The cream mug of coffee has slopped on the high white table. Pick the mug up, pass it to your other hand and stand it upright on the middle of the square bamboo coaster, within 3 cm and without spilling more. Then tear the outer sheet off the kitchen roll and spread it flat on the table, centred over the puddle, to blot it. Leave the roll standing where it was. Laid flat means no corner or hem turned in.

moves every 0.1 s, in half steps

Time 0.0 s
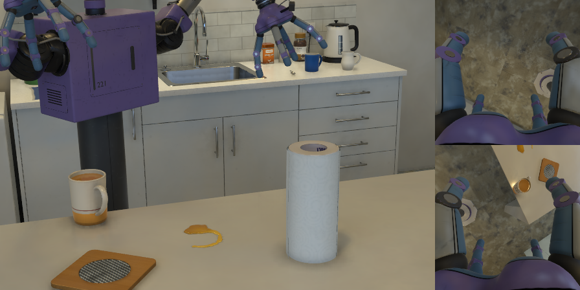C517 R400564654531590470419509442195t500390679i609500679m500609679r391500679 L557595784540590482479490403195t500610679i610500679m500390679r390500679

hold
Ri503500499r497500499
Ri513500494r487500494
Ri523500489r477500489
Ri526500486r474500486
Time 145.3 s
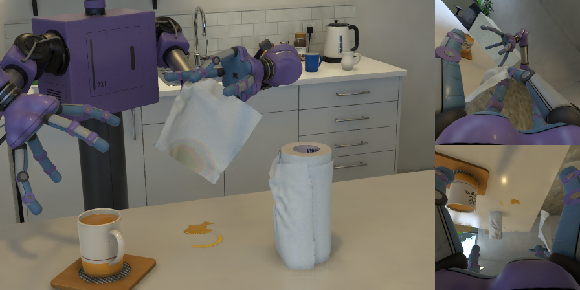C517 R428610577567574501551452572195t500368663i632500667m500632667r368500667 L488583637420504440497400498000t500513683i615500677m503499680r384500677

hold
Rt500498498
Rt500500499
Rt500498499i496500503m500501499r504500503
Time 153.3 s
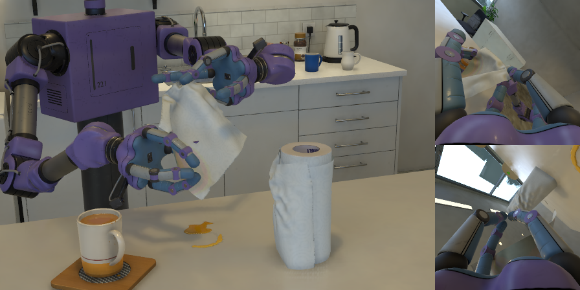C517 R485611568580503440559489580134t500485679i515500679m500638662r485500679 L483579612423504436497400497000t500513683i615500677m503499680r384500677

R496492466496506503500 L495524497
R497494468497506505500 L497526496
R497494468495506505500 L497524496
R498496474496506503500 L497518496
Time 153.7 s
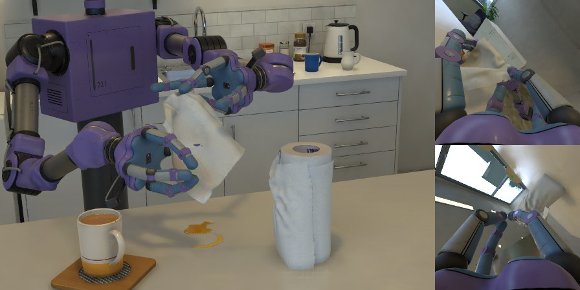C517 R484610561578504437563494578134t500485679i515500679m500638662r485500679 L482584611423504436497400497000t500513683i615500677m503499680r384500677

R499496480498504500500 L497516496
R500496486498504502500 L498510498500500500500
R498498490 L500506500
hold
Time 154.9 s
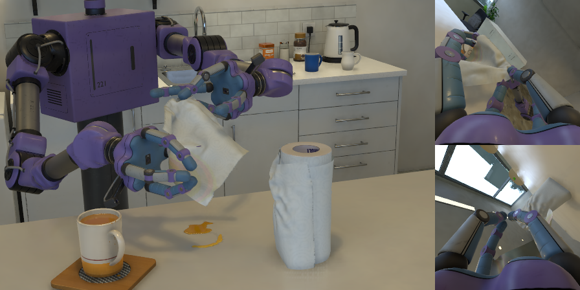C517 R484609557576503435565496576134t500485679i515500679m500638662r485500679 L482587611423504436497400497000t500513683i615500677m503499680r384500677

R499502492498504502500 L504516501500498502500
R496502488496506503500 L505522503
R498504486496508503500 L507526507500496500500
R497504484496508503500 L507530507
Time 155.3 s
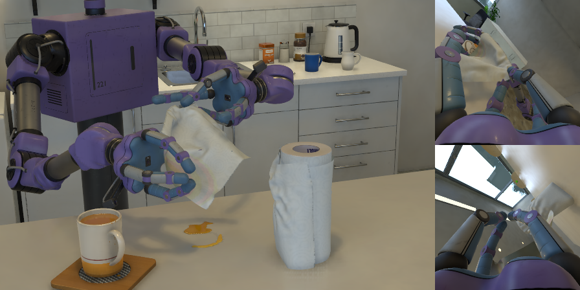C517 R483610555573503432568498573134t500485679i515500679m500638662r485500679 L483592612424504435497400497000t500513683i615500677m503499680r384500677

R497504484497508505500 L508534509500496500500
R495504485497508505500 L507532507
R497504484497508505500 L507532505498498502500
R497504484494508503500 L507532505
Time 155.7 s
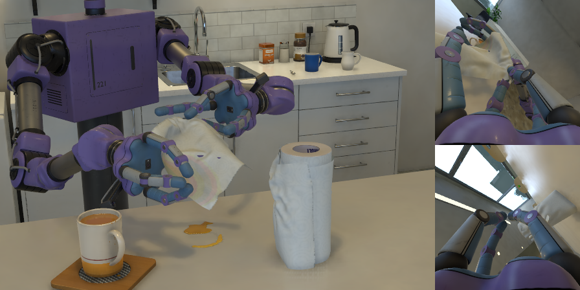C517 R482611551569504428572503569134t500485679i515500679m500638662r485500679 L485599613426503433498400498000t500513683i615500677m503499680r384500677

R497504484494510503500 L507530505500498500500
R498502486496508503500 L505526505500498500500
R498500488498506502500 L505522505500498500500
R499502492498506502500 L505516503500498500500
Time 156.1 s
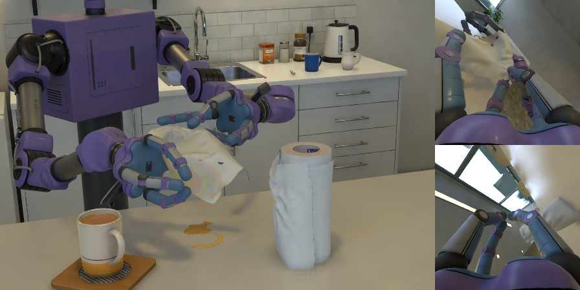C517 R482611548565503424576506565134t500485679i515500679m500638662r485500679 L486604614427503432498400498000t500513683i615500677m503499680r384500677

R499504496 L502508502
R500502498 L502506500
hold
L500500500
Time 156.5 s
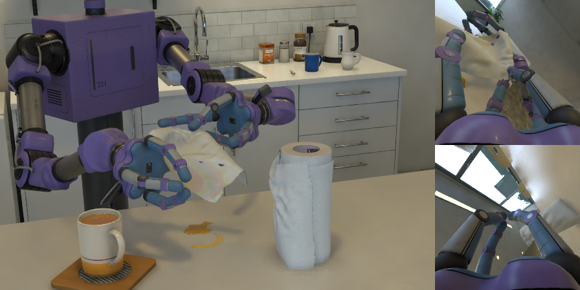C517 R482611548564503423576507564134t500485679i515500679m500638662r485500679 L487605614427503432498400498000t500513683i615500677m503499680r384500677

hold
hold
hold
hold
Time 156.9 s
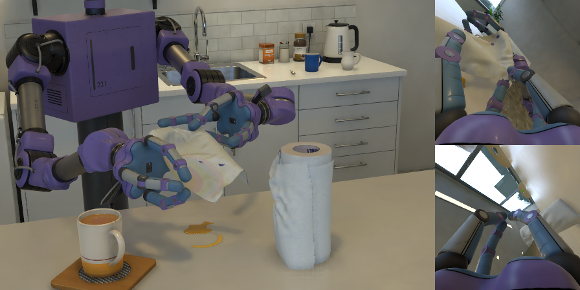C517 R481611548564503423576507564134t500485679i515500679m500638662r485500679 L487605614427503432498400498000t500513683i615500677m503499680r384500677

hold
hold
R500502500500500502500 L500504500
R500506500498500502500 L500508500
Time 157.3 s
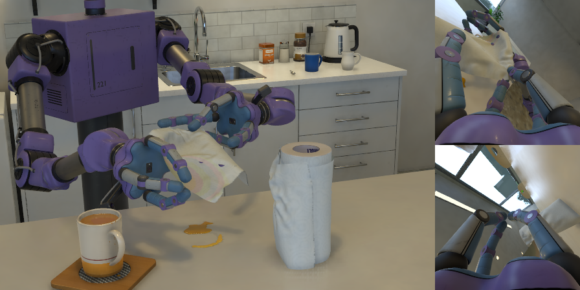C517 R481612548564503423576507564134t500485679i515500679m500638662r485500679 L487606614427503432498400498000t500513683i615500677m503499680r384500677

R500510498496502503500 L500516500502500500500
R498516498497502505500 L498524500502500498500
R498520498497502507500 L498532500502498498500
R498522498495502509500 L498536498504498497500
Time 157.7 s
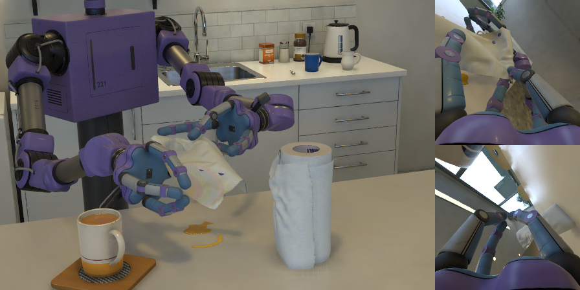C517 R481615547563504422577512563134t500485679i515500679m500638662r485500679 L486611614427505431496400496000t500513683i615500677m503499680r384500677

R498524498495502509500 L498540498504500497500
R498526498495502509500 L498540498504500497500
R498526498495502509500 L498542498504500497500
R500526500495502509500 L498542498503498495500
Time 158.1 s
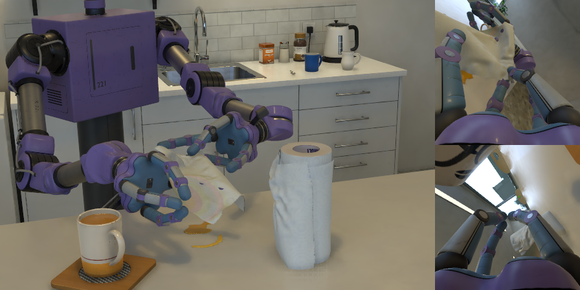C517 R481621547562505421577520561134t500485679i515500679m500638662r485500679 L486620614427508432494400494000t500513683i615500677m503499680r384500677

R500526500495502509500 L498542500503498495500
R498526498495504509500 L496540501
R498526498495504509500 L498540498504500497500
R500526500495502509500 L498538498503500495500
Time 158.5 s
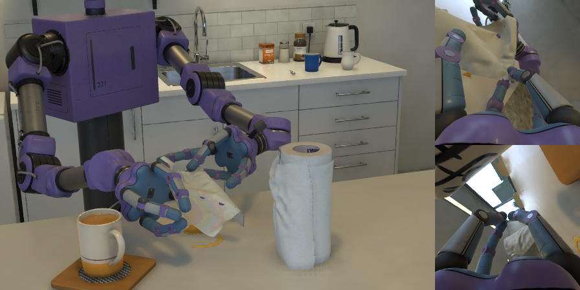C517 R480627547559507420576527559134t500485679i515500679m500638662r485500679 L485629614428512431492401492000t500513683i615500677m504499680r384500677

R500522500497502507500 L498534498
R500516500497502505500 L500526498502498498500
R500512498 L500518500
R500508500498500502500 L500512500502500500500
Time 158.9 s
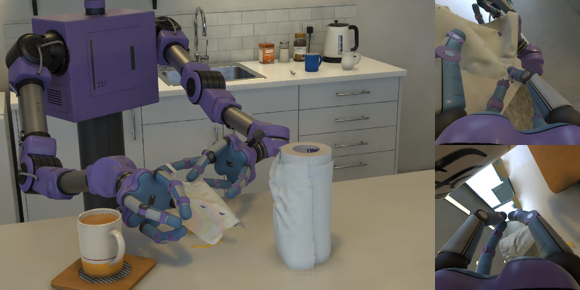C517 R480630547559507419576530558134t500485679i515500679m500638662r485500679 L485635614429513431490401491000t500513683i615500677m504499680r384500677

L500506498502500500500
hold
hold
R500500498
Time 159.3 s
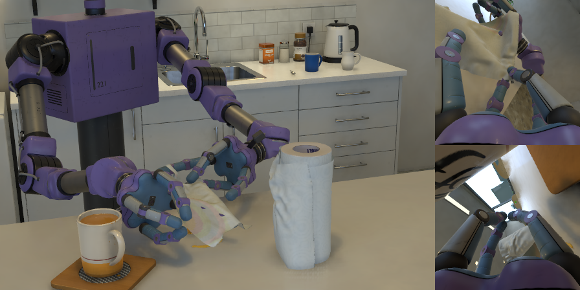C517 R480630547559507419576531558134t500485679i515500679m500638662r485500679 L485635613429514431490401490000t500513683i615500677m504499680r384500677

hold
hold
hold
hold
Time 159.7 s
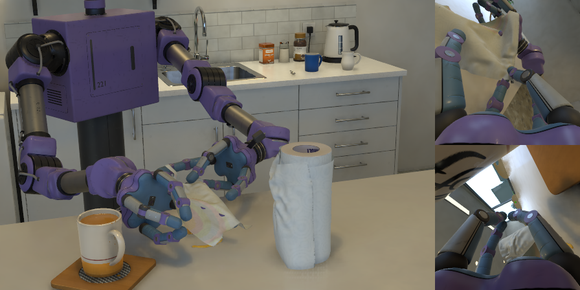C517 R480630546559507419576531558134t500485679i515500679m500638662r485500679 L485635613429514431490401490000t500513683i615500677m504499680r384500677

hold
hold
hold
R500498500498500502500
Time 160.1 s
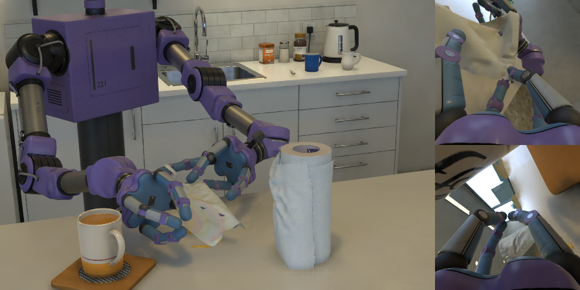C517 R480630546559507419576531557134t500485679i515500679m500638662r485500679 L485635613429514431490401490000t500513683i615500677m504499680r384500677

R498496498497500507500
R497492496496502511500
R497488492494502513500
R499484492493502517500
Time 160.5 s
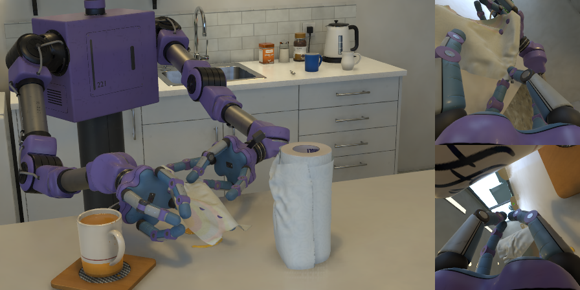C517 R480628545557509418573540555134t500485679i515500679m500638662r485500679 L485635613429514431490401490000t500513683i615500677m504499680r384500677

R496482490491502522500
R496480490490504524500
R498482490488504524500
R500482490488502524500
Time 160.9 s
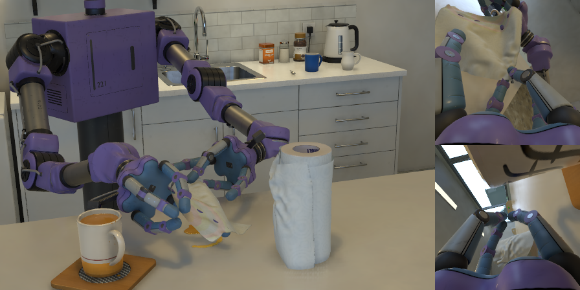C517 R479624543553512416566557550134t500485679i515500679m500638662r485500679 L485635613429514431490401490000t500513683i615500677m504499680r384500677

R500484490490502524500
R500482490490502524500
R502482489490502524500
R504486487490502524500
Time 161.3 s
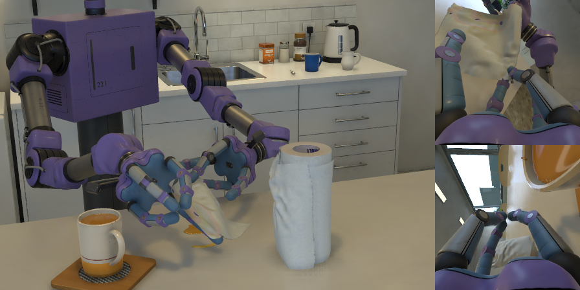C517 R479621541550514415554572544134t500485679i515500679m500638662r485500679 L485635613429514431490401490000t500513683i615500677m504499680r384500677

R504486487490500522500
R504486485491498522500
R501486484491498522500
R503486483491498522500
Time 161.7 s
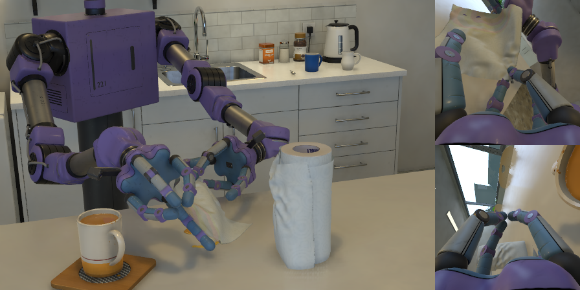C517 R480618537548517414541583539134t500485679i515500679m500638662r485500679 L485635613429514431490401490000t500513683i615500677m504499680r384500677

R503488483491498522500
R505488483491498522500
R505490483493498521500
R505488483493498521500
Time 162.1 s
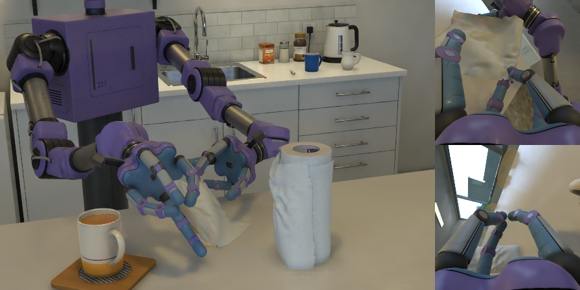C517 R481616534547519414526590534134t500485679i515500679m500638662r485500679 L485635613429514431490401490000t500513683i615500677m504499680r384500677

R505488483493498519500
R504492487495498517500
R502494489494498513500
R503496493495500509500
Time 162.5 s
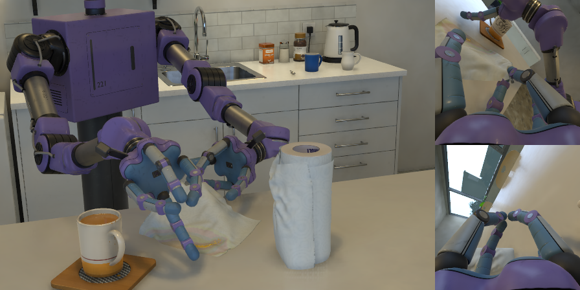C517 R481614531546521414515594530134t500485679i515500679m500638662r485500679 L485635613429514431490401490000t500513683i615500677m504499680r384500677

R501498496499500504500
R502498498500500502500
hold
hold
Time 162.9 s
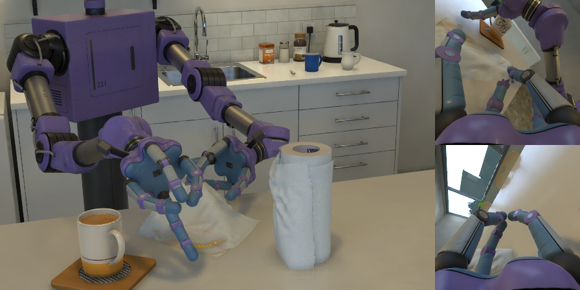C517 R482614530546521414513594530134t500485679i515500679m500638662r485500679 L485635613429514431490401490000t500513683i615500677m504499680r384500677

hold
hold
hold
hold
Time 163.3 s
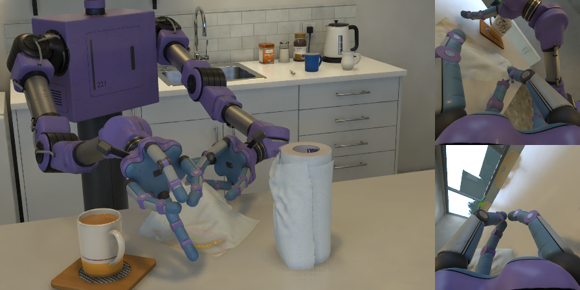C517 R482614530546521414513594530134t500485679i515500679m500638662r485500679 L485635613429514431490401490000t500513683i615500677m504499680r384500677

hold
Rt500498500i503500500m500494504r497500500 Lt500464475
R498494502t500471501i531500500m500418520r468500500 Lt500467477i504500498m496538471r497500498
R497484507t500457501i539500500m500427518r457500500 Lt500485489i516500491m496517487r484500491
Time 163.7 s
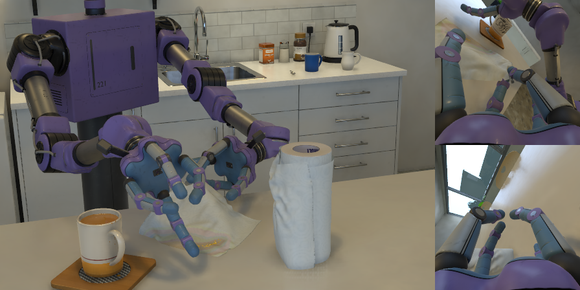C517 R482613531546521414513594530110t500470680i528500679m500600679r471500679 L485635613429514431490401490000t500513683i617500676m504499680r383500676

R495470509502498502500t500454500i544500500m500450508r452500500 Lt500500495i522500487m496491499r479500488
R494458513504498501500t500460499i549500499m500502497r453500499 Lt500504497i525500484m496484500r478500486
R491442518506498501500t500459498i547500499m500527498r456500499 Lt500504497i518500487m496479500r483500487
R489436520506498501500t500458499i545500499m500536499r457500499 L500500502t500505499m498485499
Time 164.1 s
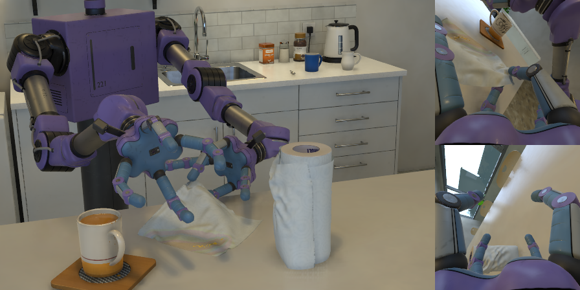C517 R480603534547524415512594533154t500414679i586500680m500588679r414500680 L485635613429514431490401490014t500517678i644500659m500483679r358500661

R489432520506498501500t500464495i542500493m500538493r459500493 L501500504500502500500t500502500m500495500r494500495
R490434522506498501500t500467487i540500485m500538485r461500485 L504500510t500500501m500502500
R484440523508498501500t500469480i533500483m500532483r468500483 L507498517500506500500
R474450525510498500500t500479485 L506502525500508500500
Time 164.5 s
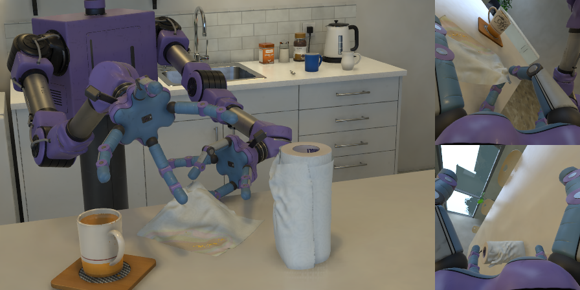C517 R477590539548528417512592538195t500374667i632500666m500632665r368500666 L486635616427514433490401491016t500517679i645500659m500482679r354500657

R458466529512496500500t500488491 L509496531500510500500
R443482536516494501500 L511500539500512500500
R428500541518492501500 L513496540500512498500
R420510542520492501500 L515496540500510498500
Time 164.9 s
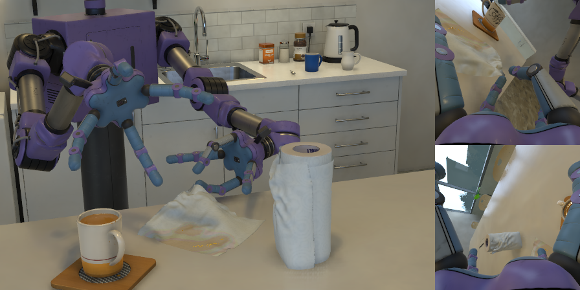C517 R464587548551538422510587548195t500363659i637500662m500637662r363500662 L488635624422515439488401491015t500517679i645500659m500482679r354500657

R414516543522492500500 L521490543
R414514543523492502500 L528486546502504498500
R414514543523490502500 L535480549503500495500
R416514543524490500500 L539476548503496493500
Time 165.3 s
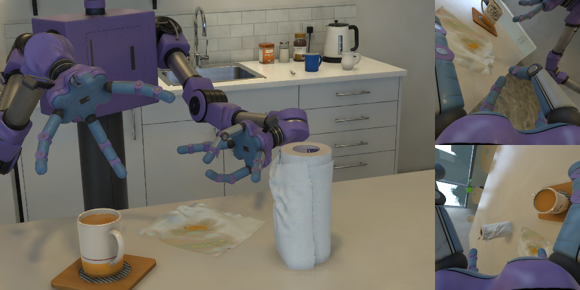C517 R446590557555549432506579561195t500363659i638500662m500637662r363500662 L495631634423518439485402490015t500517679i645500659m500482679r354500657

R418516540522492500500 L541476548501494494500
R421514538521492503500 L538476546501494494500
R429512534520492501500 L535480541503496495500
R437510533518492501500 L530482535501496496500
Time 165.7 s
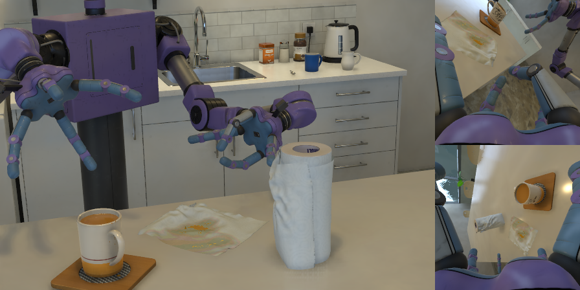C517 R430593566557558442503570572195t500363659i638500662m500637662r363500662 L503626644427523436481403487015t500517679i645500659m500482679r354500657

R449510525514494502500 L525484526501498496500
R466506516510496500500 L517490517
R481504509 L509494507500500500500
R492502503504498499500
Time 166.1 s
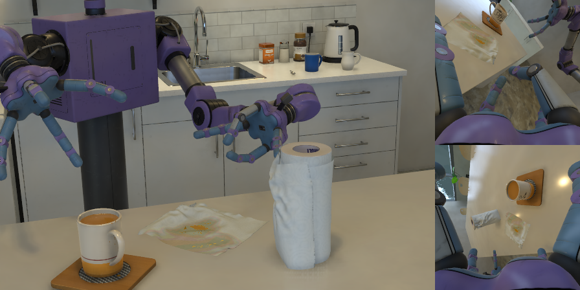C517 R424595569558561446501565576195t500363659i638500662m500637662r363500662 L506624647428524435479403487015t500517679i645500659m500482679r354500658

hold
R500500498 L500502500
Lt500501500m500499500
R505500503502502500500 L503498504t500513500m500487500
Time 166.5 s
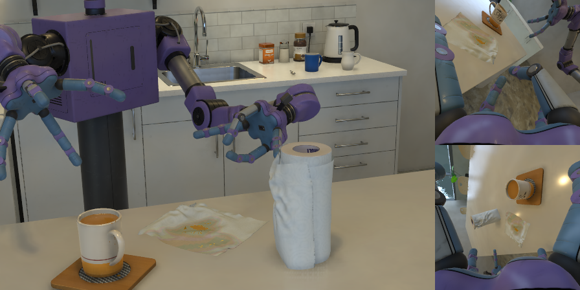C517 R424595569558561447501565576195t500363659i638500662m500637662r363500662 L506625647428524435480403487016t500518679i645500659m500482679r354500657

R515504508504504497500 L510496509502498498500t500519499m500475500
R533508515508506497500 L521492517503496495500t500531500m500466500
R551512524511510494500 L533488527503496493500t500532500m500461500
R570514531513514492500 L544486535505494493500t500534501m500460500
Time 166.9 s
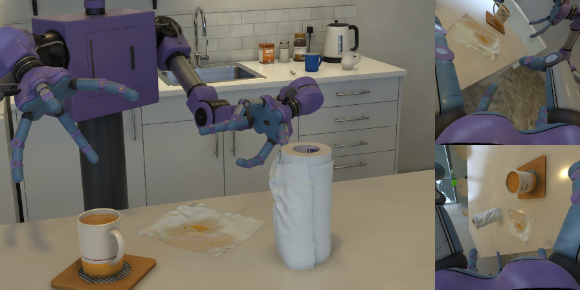C517 R432597573558563448508559580195t500363659i638500662m500637662r363500662 L512623651431528434477404484090t500553679i645500659m500444679r354500658

R581516537517516491500 L550482542505494491500t500542500m500460500
R586516540518516489500 L554480546505494491500t500542500m500460500
R590520540518518489500 L558480545507492491500t500536500m500469500
R590520542518518489500 L557480547506492489500m500477499
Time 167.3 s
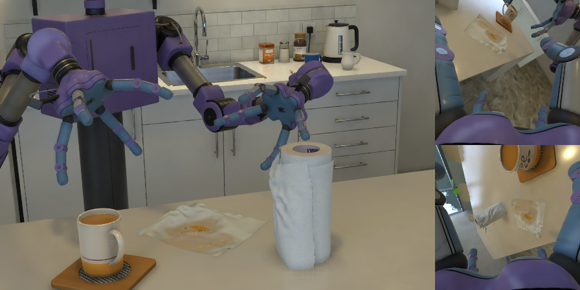C517 R450600582557565450523546586195t500363659i638500662m500637662r363500662 L524619661437536431471407478185t500603680i645500659m500398680r354500657

R592518543519518491500 L557478549506492489500t500510500
R592518541519518491500 L554480546505494491500t500506498
R590518542518518489500 L547484539505494493500t500504499
R590520542518518489500 L535488529505496493500t500501499
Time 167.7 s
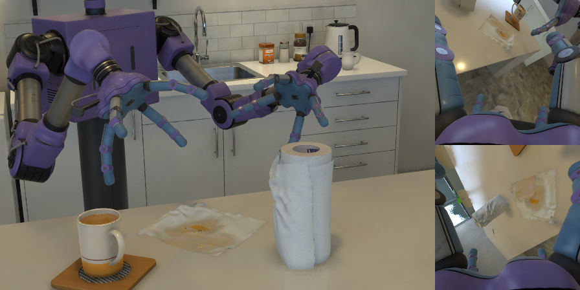C517 R470604591556567452538531587195t500363659i638500662m500637662r363500662 L535615670443543430466410473195t500611679i645500659m500390679r354500657

R590520542518518489500 L521490519503498495500
R590518540518518489500 L514494510502498498500
R586520538519516491500
R577524534517516491500
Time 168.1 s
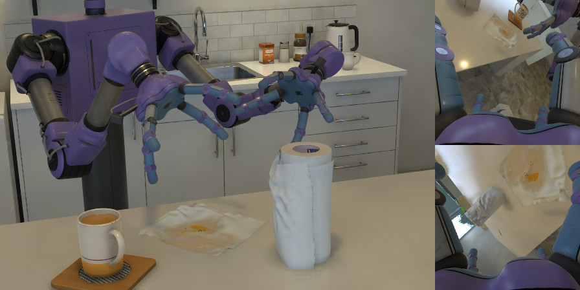C517 R488609599556569454551515585195t500363659i638500662m500637662r363500662 L537614672445544429465411472195t500610679i645500659m500390679r354500657

R567528525515514491500
R555532515513512492500
R544538507509512492500
R535540500507510495500
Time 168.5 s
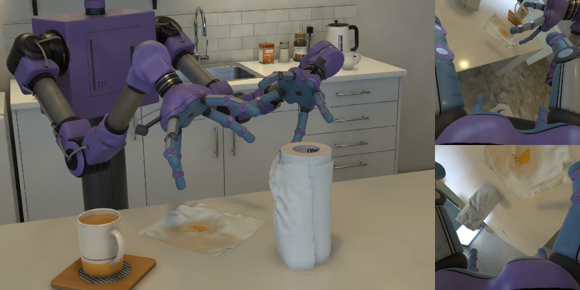C517 R500616602555570455559505580195t500363659i638500662m500637662r363500662 L537614672445544430465411472195t500610679i645500659m500390679r354500657

R528536499507508495500
R522526498506506497500
R514518500504504497500
R506508499
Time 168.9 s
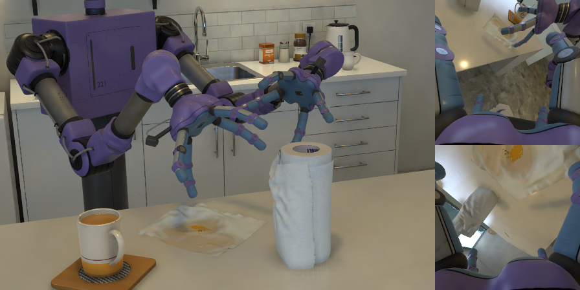C517 R504622602555571456563500578195t500363659i638500662m500637662r363500662 L537614672445544429465411472195t500610679i645500659m500390679r354500657

hold
R500500500
hold
hold
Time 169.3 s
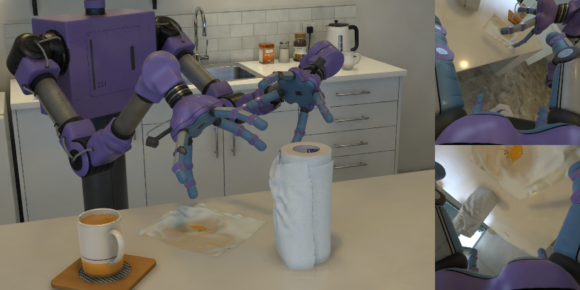C517 R504622602555571456563500578195t500363659i638500662m500637662r363500662 L537614672445544429465411472195t500610679i645500659m500390679r354500657

R502504498500502500500
R504508497
R504514497
R504518497
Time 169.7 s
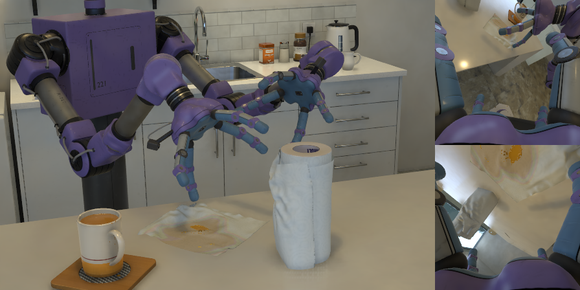C517 R504624601555571455563500577195t500363659i638500662m500637662r363500662 L537614672445544429465411472195t500610679i645500659m500390679r354500657

R504518497
R502514500
R499512504
R499510506
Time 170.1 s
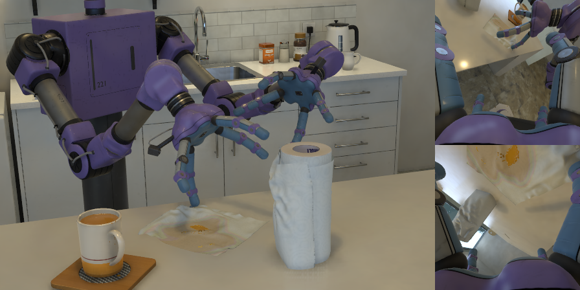C517 R505627602555571455563500577195t500363659i638500662m500637662r363500662 L537614672445544429465411472195t500610679i645500659m500390679r354500657

R499508506
R499504508
R498502511
R498502511
